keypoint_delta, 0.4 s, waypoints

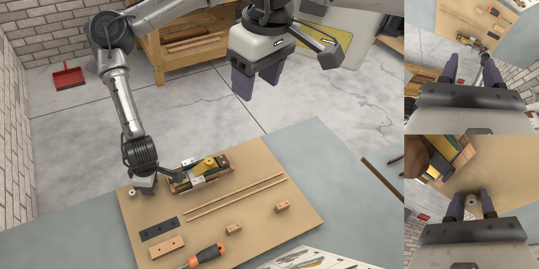R -158 768 447, 0 100 0, -10 0 -100, 35. L 90 306 375, 0 100 0, -79 0 -61, 52. Base. Camera 808, 0 76 65, 100 0 0

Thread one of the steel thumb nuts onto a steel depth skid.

R500500500499501494500501506 L500500500 B500500500
